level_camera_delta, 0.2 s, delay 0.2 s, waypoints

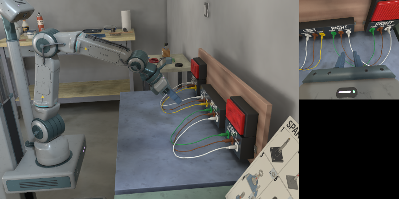R 96 426 1062, 67 74 6, 8 0 -100, 26. Base. Camera 589, -1 37 93, 100 4 0

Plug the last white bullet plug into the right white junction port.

R497499500500500500500 B500500500
